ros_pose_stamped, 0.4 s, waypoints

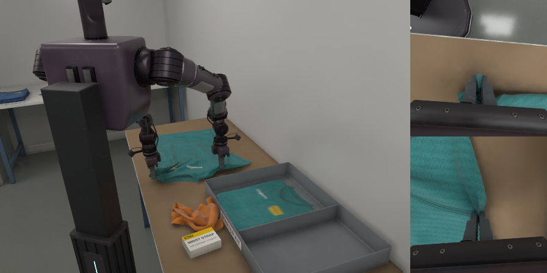R 549 -247 838, 0 0 -100, -80 -59 0, 3. L 377 50 836, 0 0 -100, 80 60 0, 8. Base. Camera -848 -671 1645, 86 31 -40, 32 -95 -5
right_pose: {position: {x: 0.5488, y: -0.2471, z: 0.8377}, orientation: {x: 0.893, y: -0.450, z: -0.002, w: 0.000}}
right_gripper: {position: 0.0034}
left_pose: {position: {x: 0.3768, y: 0.0500, z: 0.8356}, orientation: {x: 0.450, y: 0.893, z: 0.000, w: 0.002}}
left_gripper: {position: 0.0076}
base: {forward: 0.0000, left: 0.0000, turn_left: 0.000}

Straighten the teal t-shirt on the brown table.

right_pose: {position: {x: 0.6062, y: -0.2332, z: 0.9840}, orientation: {x: 0.888, y: -0.452, z: 0.070, w: -0.048}}
right_gripper: {position: 0.0030}
left_pose: {position: {x: 0.4105, y: 0.0609, z: 0.9845}, orientation: {x: 0.449, y: 0.893, z: 0.012, w: 0.008}}
left_gripper: {position: 0.0082}
